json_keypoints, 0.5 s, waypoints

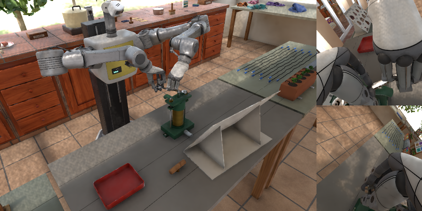R 522 -32 202, 17 2 -99, -10 100 0, 6, tips 17 40 134, 26 62 136, 7 61 136, -11 44 71. L 589 1 211, -16 -11 -98, -44 90 -3, 0, tips 18 -38 122, 19 -61 123, 7 -47 76, -11 -43 68. Base. Camera 1269 -652 765, -63 53 -57, 65 76 -3
{"right": {"points": [501.9, -34.2, 320.1, 523.7, -45.2, 201.9, 521.1, -19.3, 201.9], "thumb": [16.7, 39.5, 134.3], "index": [25.9, 62.0, 135.9], "middle": [6.8, 61.5, 135.6], "ring": [-10.9, 43.5, 71.3]}, "left": {"points": [607.6, 14.3, 328.9, 584.1, 9.9, 210.9, 592.9, -8.3, 211.6], "thumb": [17.6, -37.9, 122.1], "index": [19.3, -61.1, 123.4], "middle": [7.1, -47.5, 76.2], "ring": [-10.7, -43.3, 68.3]}, "base": [0.0, 0.0, 0.000]}

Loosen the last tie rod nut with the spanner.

{"right": {"points": [501.9, -34.5, 320.3, 524.3, -51.6, 202.1, 520.6, -13.5, 202.1], "thumb": [15.6, 32.1, 134.4], "index": [25.2, 68.4, 134.7], "middle": [6.8, 67.5, 135.6], "ring": [-10.9, 43.5, 71.4]}, "left": {"points": [602.3, 24.7, 328.9, 584.6, 9.3, 210.8, 593.3, -8.5, 213.5], "thumb": [18.6, -44.3, 120.0], "index": [20.1, -55.5, 120.9], "middle": [7.1, -47.5, 71.6], "ring": [-10.7, -43.8, 63.3]}, "base": [0.1, -0.2, -0.001]}
